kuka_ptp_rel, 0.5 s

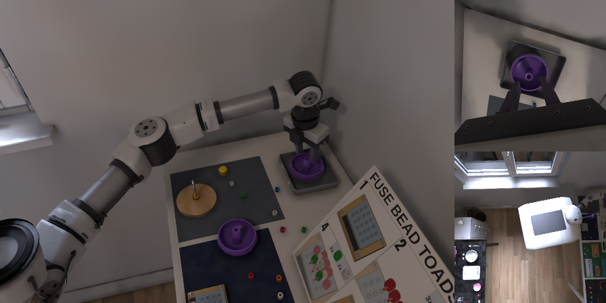R joints -40 99 87 53 88 91 149, 918 164 84, 13 4 -99, 31 -95 0, 40. Torso joints 515. Base. Camera 501 -424 764, 23 70 -68, 92 -38 -8

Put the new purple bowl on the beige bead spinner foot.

PTP_REL {A1 -13.26, A2 1.90, A3 -3.88, A4 29.86, A5 -5.58, A6 3.54, A7 -17.38}
